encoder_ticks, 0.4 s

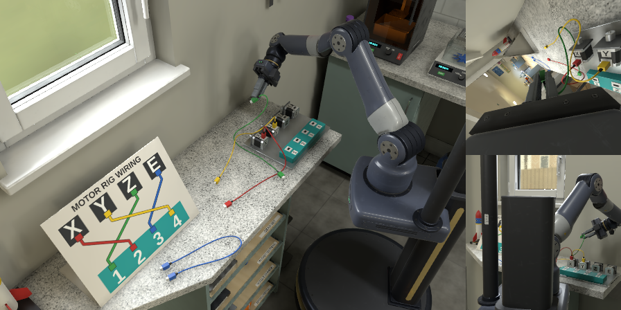R joints 39 53 60 54 96 -13, 558 -170 195, 23 84 -50, -44 -36 -82, 11. Torso joints 531. Base. Camera 340 1107 1180, 16 -69 -71, -97 -23 0
2488,2653,2735,2657,3145,1903,11,531,0,0,2048

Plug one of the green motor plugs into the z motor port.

2557,2600,2795,2591,3105,2186,0,531,0,0,2048
